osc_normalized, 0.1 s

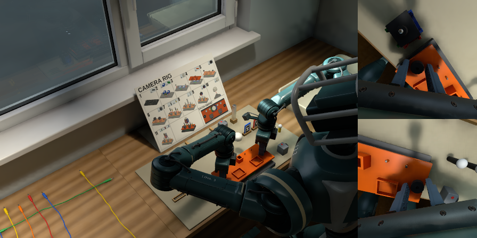R 373 -106 73, 0 0 -100, 48 -88 0, 36. L 372 109 73, 0 0 -100, 63 -77 0, 36. Base. Camera -318 773 1188, 62 -43 -65, -61 -79 -5

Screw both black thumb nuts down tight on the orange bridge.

[0.000, 0.000, 0.000, 0.000, -0.001, 0.345, 0.34, 0.000, 0.000, 0.000, -0.001, 0.000, 0.345, 0.35, 0.000, 0.000, 0.000]
